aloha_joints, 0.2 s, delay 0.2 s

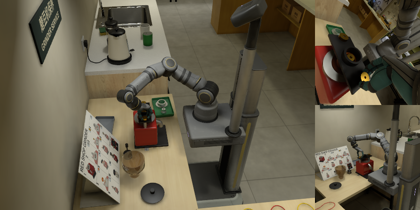R joints 29 59 76 83 -42 115 -154, 414 72 220, 0 0 -100, -91 -40 0, 20, tips 12 23 104, 20 55 105, 6 56 105. Torso joints 507. Base. Camera 433 1270 1252, -6 -78 -62, -100 8 -1
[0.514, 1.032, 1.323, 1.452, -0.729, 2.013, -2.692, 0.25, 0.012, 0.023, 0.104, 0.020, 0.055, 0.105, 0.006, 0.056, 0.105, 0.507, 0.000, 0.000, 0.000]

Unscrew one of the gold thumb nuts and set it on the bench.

[0.488, 0.833, 1.204, 1.378, -0.510, 2.004, -2.677, 0.06, 0.013, 0.043, 0.097, 0.019, 0.046, 0.102, 0.005, 0.046, 0.102, 0.506, 0.000, 0.000, 0.000]
